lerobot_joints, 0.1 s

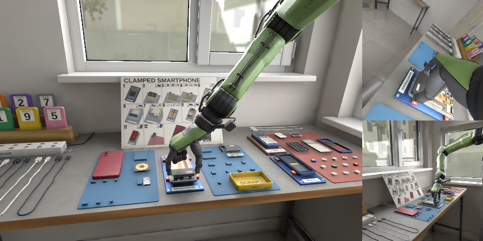R joints -53 70 106 -16 70, 282 -427 43, 0 0 -100, 100 -1 0, 45, tips 15 6 125, 15 87 125, 6 45 63, -10 43 56. Torso joints 766. Base. Camera 383 94 375, -16 -93 -32, -99 17 2
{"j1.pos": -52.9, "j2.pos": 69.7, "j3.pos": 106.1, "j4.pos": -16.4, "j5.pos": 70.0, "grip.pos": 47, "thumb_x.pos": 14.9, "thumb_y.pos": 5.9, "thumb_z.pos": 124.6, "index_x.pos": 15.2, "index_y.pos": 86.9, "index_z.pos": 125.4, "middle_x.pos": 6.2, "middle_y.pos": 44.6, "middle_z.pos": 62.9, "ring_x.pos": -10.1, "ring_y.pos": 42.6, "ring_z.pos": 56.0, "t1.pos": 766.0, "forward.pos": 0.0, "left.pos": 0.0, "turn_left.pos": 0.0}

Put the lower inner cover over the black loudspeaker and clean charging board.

{"j1.pos": -52.9, "j2.pos": 70.0, "j3.pos": 106.3, "j4.pos": -16.6, "j5.pos": 70.3, "grip.pos": 31, "thumb_x.pos": 15.3, "thumb_y.pos": 18.7, "thumb_z.pos": 124.6, "index_x.pos": 16.0, "index_y.pos": 74.8, "index_z.pos": 125.3, "middle_x.pos": 6.2, "middle_y.pos": 44.6, "middle_z.pos": 62.8, "ring_x.pos": -10.1, "ring_y.pos": 43.6, "ring_z.pos": 56.0, "t1.pos": 752.3, "forward.pos": 0.0, "left.pos": 0.0, "turn_left.pos": 0.0}
